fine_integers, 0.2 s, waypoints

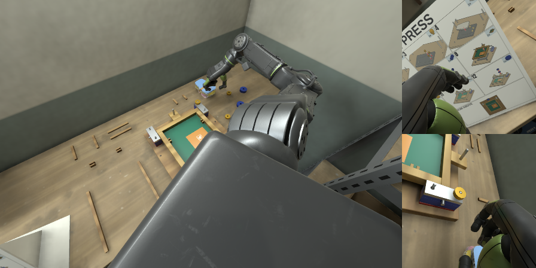R 311 -579 887, 0 0 -100, 71 71 0, 23, tips 16 20 107, 17 74 108, 6 44 74, -10 40 66, -22 39 59. L 330 356 970, 0 -1 -100, -91 42 0, 96, tips 15 12 123, 21 -106 124, 4 -106 125, -13 -107 122, -28 -104 102. Base. Head -57 57. Camera 57 -60 1384, 29 -45 -84, -84 -54 0
31139,-57857,88715,12025,29018,63,2334,1634,2024,10652,1673,7357,10790,631,4359,7393,-981,4009,6592,-2157,3877,5911,33004,35630,96956,16885,-26409,34,9600,1505,1199,12309,2111,-10566,12424,399,-10619,12530,-1256,-10691,12154,-2815,-10436,10223,0,0,0,-9987,10011

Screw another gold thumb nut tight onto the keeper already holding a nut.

29456,-62295,87813,15608,27311,15,2327,1561,2038,10656,1676,7362,10785,631,4343,7261,-983,4016,6611,-2139,3938,5929,33049,35653,96936,16864,-26353,49,9600,1503,1195,12310,2112,-10563,12425,399,-10617,12531,-1257,-10692,12153,-2817,-10435,10224,29,13,-2,-9986,9992
